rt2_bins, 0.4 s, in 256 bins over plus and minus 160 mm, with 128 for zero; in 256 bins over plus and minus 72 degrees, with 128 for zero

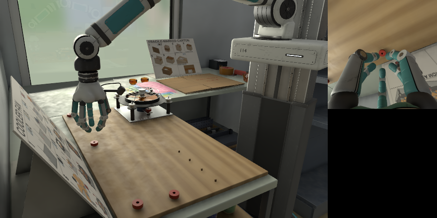R 686 -276 907, 0 0 -100, 100 -9 0, 34, tips 0 -25 147, 24 -8 146, 15 20 146, -15 20 146, -24 -8 147. Base. Camera 1072 445 1243, -66 -67 -33, -71 70 1

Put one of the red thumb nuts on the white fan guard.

0 128 128 94 128 128 128 199 128 128 128 128 128 128 128 128 128 128 128 128 128 128 128 128 128 128
